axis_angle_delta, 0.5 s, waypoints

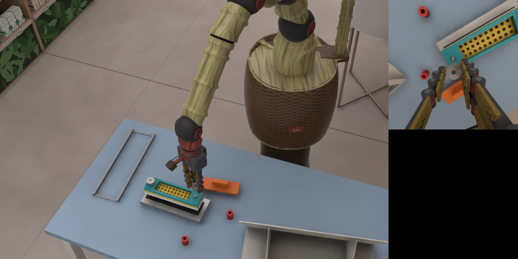R 510 -390 153, 0 1 -100, -78 -62 0, 28. Base. Camera 1523 -297 1489, -69 -5 -72, 1 100 -8

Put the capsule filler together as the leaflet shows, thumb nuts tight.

position: 0.6 -0.6 -2.3; gripper: 2.2
base: 0.0 0.0 0.0
